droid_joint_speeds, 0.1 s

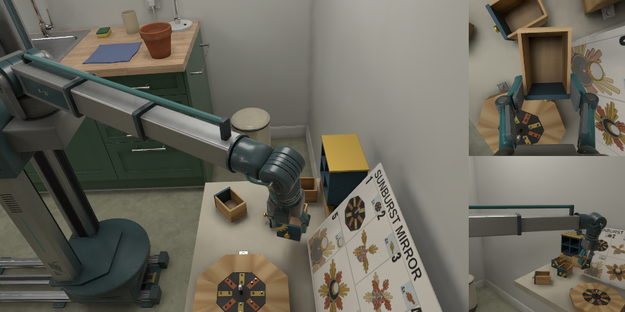R joints 34 89 235 235 14 -93 -104, 842 -463 936, 8 24 -97, 94 -33 0, 57. Torso joints 683. Camera 788 -1045 1619, -8 78 -62, 100 3 -9

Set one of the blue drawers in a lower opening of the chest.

[-0.21, 0.00, -0.079, -0.080, -0.08, 0.49, 1.87, 0.52, 0.000]
